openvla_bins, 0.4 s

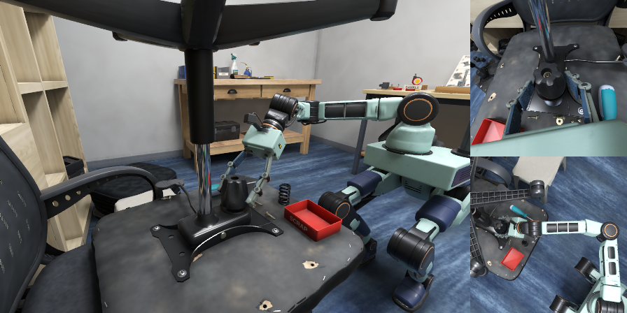R 5 87 553, -48 82 -32, -78 -23 58, 77. Base. Camera 886, 0 -94 -33

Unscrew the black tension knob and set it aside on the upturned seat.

130 128 125 126 225 162 143 128 128 128
